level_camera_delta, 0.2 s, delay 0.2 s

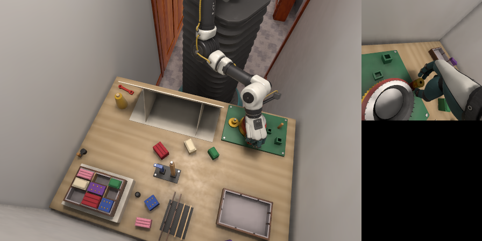R 308 869 341, -1 100 0, 29 0 -96, 33, tips 15 23 124, 24 70 125, 6 71 126, -10 41 63, -22 39 58. Base. Camera 953, 0 90 44, 100 1 0

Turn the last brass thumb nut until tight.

R499500500501411499501t500500500i500500500m500500500r500500502l501500501
